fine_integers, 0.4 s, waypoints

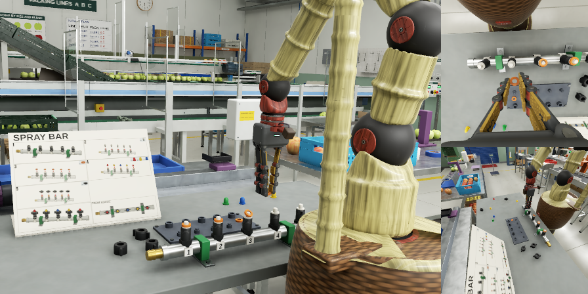R 379 33 1007, 1 0 -100, 1 100 0, 21. Base. Camera -601 763 1337, 85 -50 -18, -50 -87 4
37864,3303,100699,120,31279,76,2126,0,0,0

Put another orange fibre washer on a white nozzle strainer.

36059,2560,99996,106,31401,-2,1612,42,13,6
